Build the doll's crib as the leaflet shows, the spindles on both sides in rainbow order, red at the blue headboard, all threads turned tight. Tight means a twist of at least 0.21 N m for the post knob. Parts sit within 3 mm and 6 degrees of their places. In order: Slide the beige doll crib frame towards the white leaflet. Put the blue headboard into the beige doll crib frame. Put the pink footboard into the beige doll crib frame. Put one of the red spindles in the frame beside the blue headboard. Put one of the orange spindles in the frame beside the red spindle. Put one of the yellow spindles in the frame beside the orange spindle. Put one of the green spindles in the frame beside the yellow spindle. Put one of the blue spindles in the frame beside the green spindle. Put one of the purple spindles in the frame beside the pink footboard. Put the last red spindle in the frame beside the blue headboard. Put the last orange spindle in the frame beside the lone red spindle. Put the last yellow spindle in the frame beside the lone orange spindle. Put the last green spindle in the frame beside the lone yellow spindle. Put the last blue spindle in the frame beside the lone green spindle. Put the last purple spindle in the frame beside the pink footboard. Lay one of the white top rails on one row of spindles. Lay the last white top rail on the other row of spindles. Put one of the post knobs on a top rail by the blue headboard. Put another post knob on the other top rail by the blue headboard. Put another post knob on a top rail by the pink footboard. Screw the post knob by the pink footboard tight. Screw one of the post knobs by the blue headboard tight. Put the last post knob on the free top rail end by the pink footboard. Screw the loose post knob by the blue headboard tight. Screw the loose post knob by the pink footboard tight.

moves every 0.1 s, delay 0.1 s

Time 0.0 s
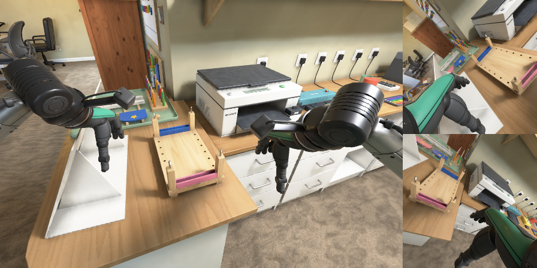C536 R540578327500600501490499600096t515488623i521606624m504606625r487607622l472604602e609572267 L447575335500600499510499401096t515512623i521394624m504394625r487393622l472396602e393566261 E495526

hold
R498494504501496501500 L503491501
R495485511503491502500 L507478502
R493477517504486503500 L511464504501503500500
R492473520505483503500 L512456507502507499500
R491472521505482503500 L508457509504512498500
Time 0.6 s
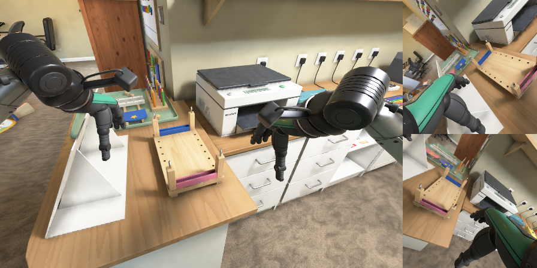C536 R537570332496600505473494596096t515488623i521606624m504606625r487607622l472604602e607570270 L451563336500600500506500400096t515512623i521394624m504394625r487393622l472396602e397562267 E495526

R491472521506482504500 L502466509506516498500
R491471521506482504500 L497475508507518498500
R491471521506481504500 L495480508507518498500
R491471522506481503500 L495482508506518497500
R491472522506482504500 L494484509506518497500
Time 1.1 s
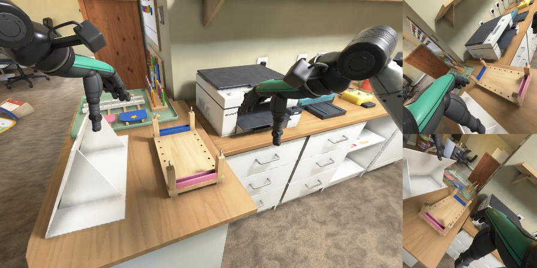C536 R533556344488599512445483582096t515488623i521606624m504606625r487607622l472604602e602567278 L451550341505599510476511403096t515512623i521394624m504394625r487393622l472396602e396559268 E495526

R491472522505482504500 L494485509507518497500
R491472521505482504500 L494486508507518498500
R492473521505483503500 L494486508507518498500
R492474520505484503500 L494486508506518497500
R494479516505487503500 L494486508506517497500
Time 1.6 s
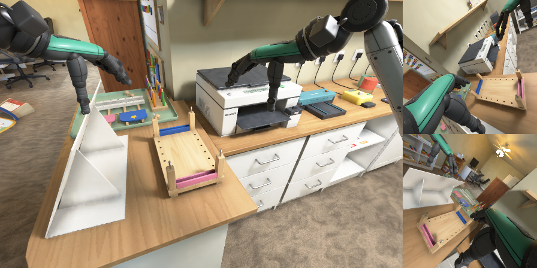C536 R527540355478596515422473557096t515488623i521606624m504606625r487607622l472604602e593561288 L448542346515597518445523419096t515512623i521394624m504394625r487393622l472396602e396559267 E495526

R495485511504490502500 L494487508506517498500
R498492506502495501500 L496489507505514498500
R499496502501498501500 L498491505504510499500
L498495502502506499500
hold
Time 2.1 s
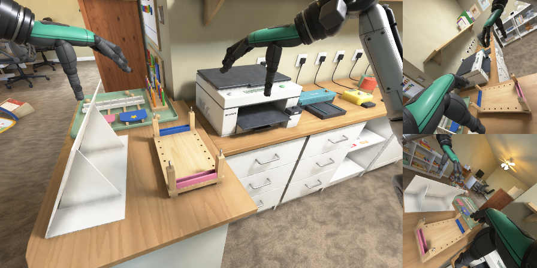C536 R526538358475595516419470551096t515488623i521606624m504606625r487607622l472604602e590559291 L446538349521596521432530433096t515512623i521394624m504394625r487393622l472396602e397557270 E495526

hold
L500500500
E510505
E532515
E557526
E569532
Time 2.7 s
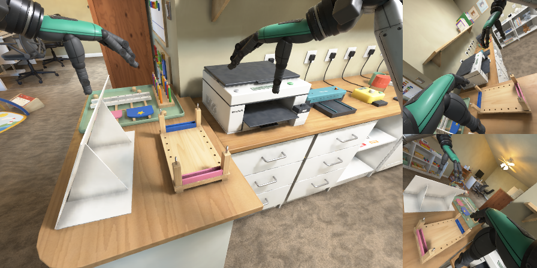C538 R538537355476595518424470558096t515488623i521606624m504606625r487607622l472604602e595558282 L458537354523595519426530440096t515512623i521394624m504394625r487393622l472396602e402556279 E500529

E558527
hold
hold
hold
hold
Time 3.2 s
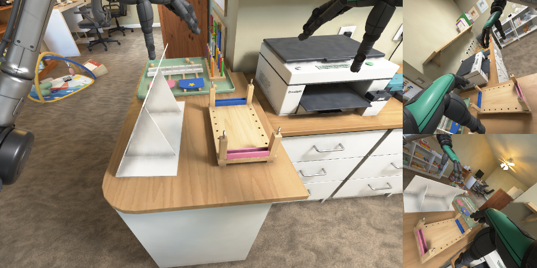C543 R563535346480595523438470572096t515488623i521606624m504606625r487607622l472604602e604556263 L484535360526595514416530455096t515512623i521394624m504394625r487393622l472396602e414554299 E511534

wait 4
Li501500500r500511501l500502501
Li502500500m501500500r500542494l502524507
Li502500500m502500500r502563467l506554496
Lr503549448l507560468
Ll504536455
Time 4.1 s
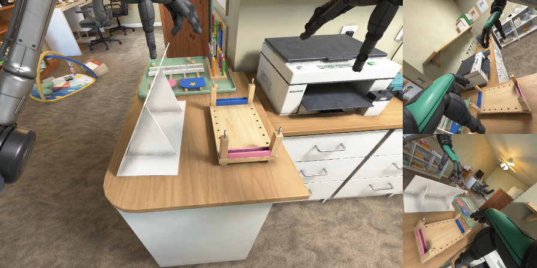C543 R563535346480595523438470572096t515488623i521606624m504606625r487607622l472604602e604556263 L484535361526595514416530455096t515512623i523394624m506394625r489458589l477452596e414554299 E511534

Ll501509466
Lr500500496l500500487
Lr500499495l500499494
hold
Ri501500500r500489501l500498501 Lr500500498l501500498
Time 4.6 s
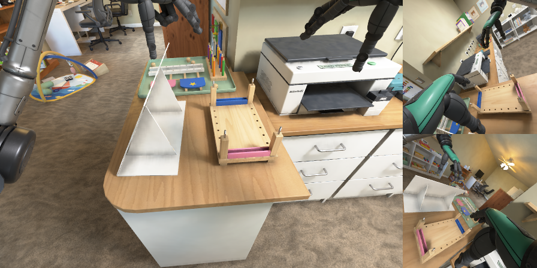C543 R563535346480595523438470572096t515488623i521606624m504606625r487607622l472604602e604556263 L484535361526595514416530455096t515512623i523394624m506394625r490460567l478461560e414554299 E511534

Ri502500500m501500500r500458494l502476507 Lr500500499l501500500
Ri502500500m502500500r502437467l506446496
Rm502500500r503452448l507440468
Rl504464455
Rl501491466
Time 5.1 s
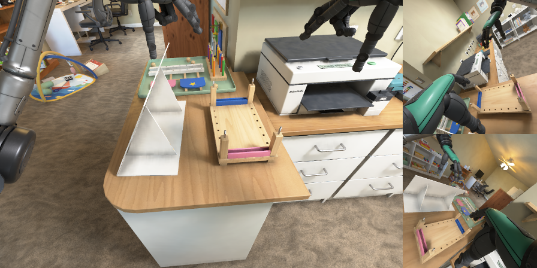C543 R563535346480595523438470572096t515488623i523606624m506606625r490540574l479538575e604556263 L484535361526595514416530456096t515512623i523394624m506394625r490460566l479461560e414554299 E511534

Rl500501488
Rr500500495l501500495
Rl501501497 B499501499
Rr500500498l501500498 B498503497
Rr500500499l500500499 B496506495
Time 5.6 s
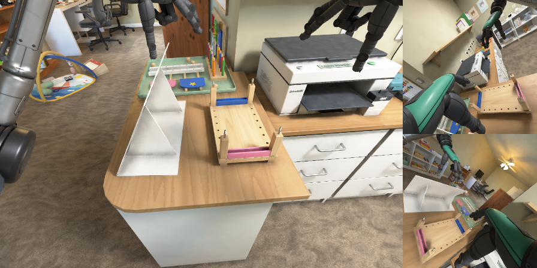C543 R563535346480595523438470572096t515488623i523606624m506606625r490540567l479539560e604556263 L484535360526596514415530455096t515512623i523394624m506394625r490460566l479461560e414554298 E511534

Rl500500499 B494509492
B492512489
B490515485
B488519483
B485522480
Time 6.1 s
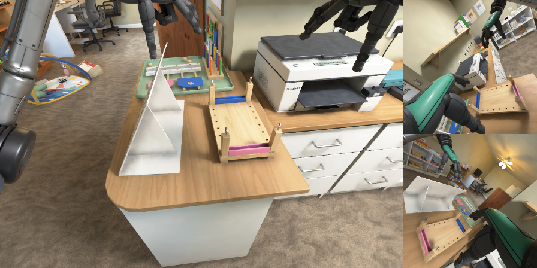C543 R563535346480595523438470572096t515488623i523606624m506606625r490540566l479539559e605556264 L484535360526596514415529456096t515512623i523394624m506394625r490460566l479461560e415554298 E511534

B483525477
B482527475
B481530472
B479533470
B477536467
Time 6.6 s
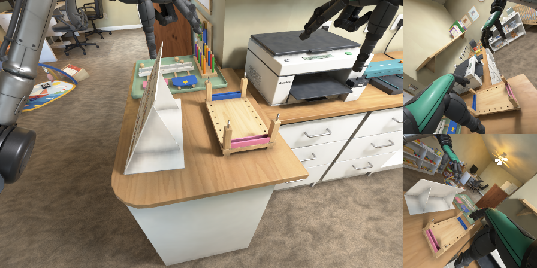C543 R563535346480595523438470572096t515488623i523606624m506606625r490540566l479539559e605556265 L484535360526596513415529455096t515512623i523394624m506394625r490460566l479461560e415554298 E511534

B475538466
B474540463
B473542461
B472545459
B470547458
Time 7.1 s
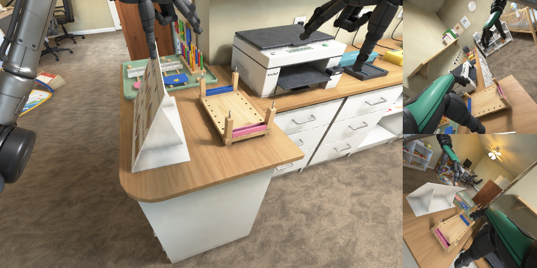C543 R563535346480595523438470572096t515488623i523606624m506606625r490540566l479539559e606556266 L484535361526596514415529456096t515512623i523394624m506394625r490460566l479461560e415554298 E511534

B469548456
B469549455
B468551454
B467552453
B467553452
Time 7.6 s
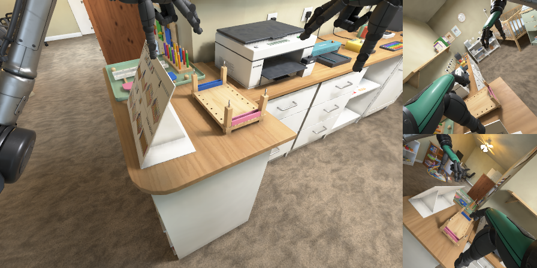C543 R563535346480595523438470572096t515488623i523606624m506606625r490540566l479539559e606556266 L484535361526596514415530456096t515512623i523394624m506394625r490460566l479461560e416554298 E511534

B467554451
B466555451
B465555450
B465555450
B466555450
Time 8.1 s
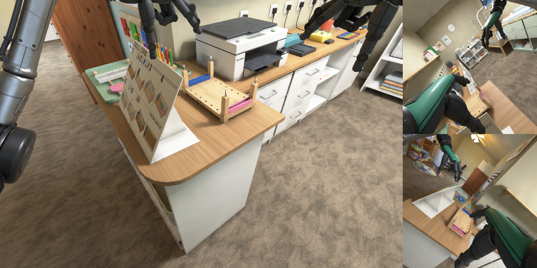C543 R563535346480595523438470572096t515488623i523606624m506606625r490540566l479539559e604556263 L484535361526596514415530456096t515512623i523394624m506394625r490460566l479461560e414554299 E511534

B466554451
B466554451
B466553451
B467553452
B468552453
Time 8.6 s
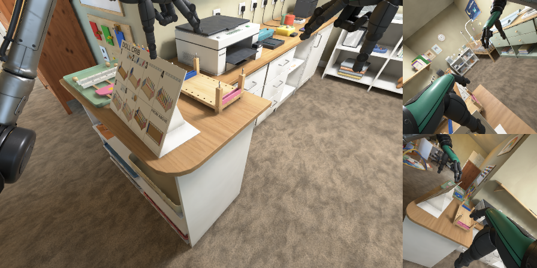C543 R563535346480595523438470572096t515488623i523606624m506606625r490540566l479539559e604556263 L484535361526596514415530456096t515512623i523394624m506394625r490460566l479461560e414554299 E511534

B468551454
B469549455
B470547457
B471546459
B472544460
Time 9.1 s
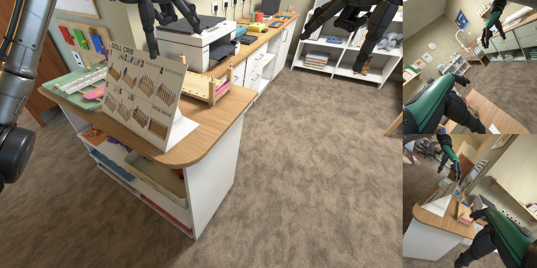C543 R563535346480595523438470572096t515488623i523606624m506606625r490540566l479539559e604556263 L484535361526596514415530456096t515512623i523394624m506394625r490460566l479461560e414554299 E511534

B473542462
B475540464
B476538466
B477535468
B479532470
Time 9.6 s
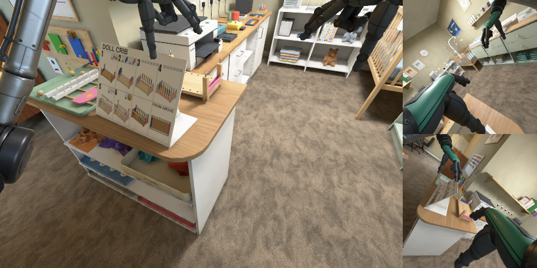C543 R563535346480595523438470572096t515488623i523606624m506606625r490540566l479539559e605556263 L484535361526595514416530455096t515512623i523394624m506394625r490460566l479461560e415554299 E511534

B481529473
B483527475
B484524478
B486521481
B488517484
